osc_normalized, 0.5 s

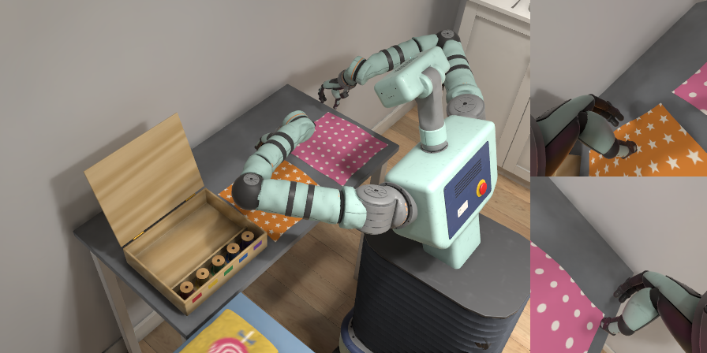R 588 -201 57, 1 0 -100, 100 -1 1, 38, tips 13 14 104, 17 64 105, 3 65 105. L 553 135 72, 0 1 -100, -99 -15 -1, 38, tips 13 -14 105, 18 -64 105, 3 -64 106. Base. Camera -302 1094 1332, 47 -51 -72, -74 -67 -1

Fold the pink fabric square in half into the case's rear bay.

[0.000, -0.003, -0.001, 0.000, 0.000, 0.000, 0.06, 0.000, 0.000, 0.000, 0.000, 0.000, 0.000, 0.000, 0.000, 0.000, 0.199, -0.647, -0.071, -0.002, 0.011, -0.202, 0.06, 0.000, 0.000, 0.000, 0.000, 0.000, 0.000, 0.000, 0.000, 0.000, 0.000, 0.000, 0.000]
